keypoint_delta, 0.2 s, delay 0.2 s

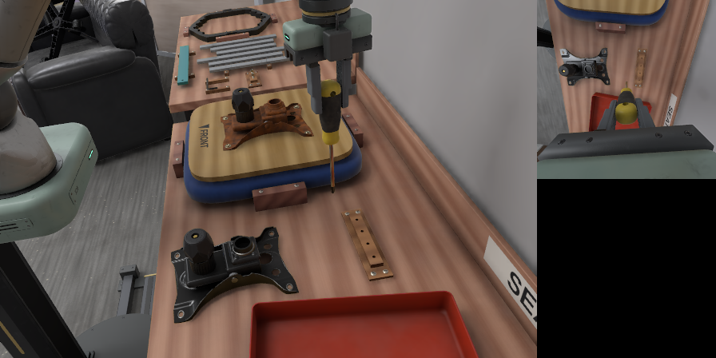R 59 288 587, 0 100 0, 96 0 28, 31. Base. Camera 624, -7 58 81, 99 11 0

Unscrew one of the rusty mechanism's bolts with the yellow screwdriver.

R496514592512500494484500509 B500500500
